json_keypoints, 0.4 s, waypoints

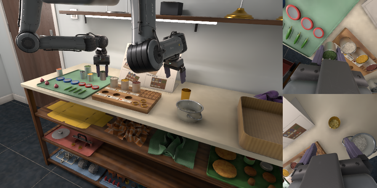R 315 -337 958, 32 -13 -94, -39 -92 0, 94. L 258 119 911, 0 1 -100, 50 -87 0, 41. Base. Camera -593 -548 1289, 82 38 -43, 43 -90 3
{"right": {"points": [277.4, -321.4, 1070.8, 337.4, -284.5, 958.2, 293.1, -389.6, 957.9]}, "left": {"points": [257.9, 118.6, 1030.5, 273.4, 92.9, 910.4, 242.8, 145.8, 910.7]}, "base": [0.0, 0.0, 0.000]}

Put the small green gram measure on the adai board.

{"right": {"points": [277.7, -322.0, 1070.6, 337.8, -285.1, 957.9, 293.4, -390.1, 957.6]}, "left": {"points": [201.5, 64.8, 1007.7, 214.8, 43.1, 887.7, 189.1, 87.4, 887.7]}, "base": [-0.2, 0.3, 0.000]}
